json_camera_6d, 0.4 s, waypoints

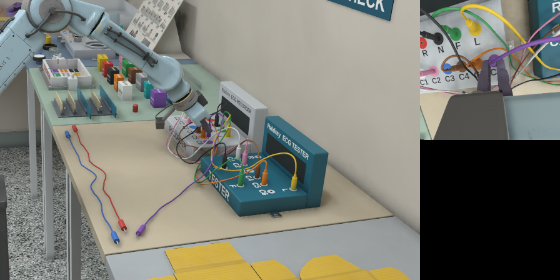R -12 -35 1655, 52 68 51, 36 37 -86, 11. Base. Camera 659, 8 -93 -37
{"arm": {"position": [-0.012, -0.035, 1.655], "rotation": [0.775, -0.629, 0.056, 0.360, 0.367, -0.858], "gripper": 0.011}, "base": [0.000, 0.000, 0.000]}

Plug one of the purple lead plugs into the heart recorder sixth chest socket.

{"arm": {"position": [-0.012, -0.022, 1.660], "rotation": [0.775, -0.629, 0.056, 0.360, 0.367, -0.858], "gripper": 0.000}, "base": [0.000, 0.000, 0.000]}
